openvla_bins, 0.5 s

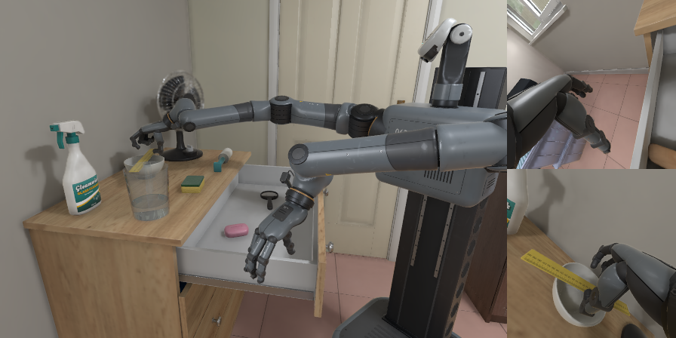R -408 -69 1130, -31 88 35, -95 -30 -8, 28, tips 18 16 107, 27 77 109, 6 44 75, -13 40 66. L 42 203 670, 0 95 32, 80 -20 57, 96, tips 17 13 122, 29 -106 123, 6 -107 125, -18 -107 121. Camera 564, 0 -95 -32

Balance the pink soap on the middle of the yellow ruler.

192 125 106 145 70 116 75 128 128 128 128 128 128 128 128 128 128 128 128 128 128 128 128 128 128 255 128 128 128 128 128 128 128 128 128 128 128 128
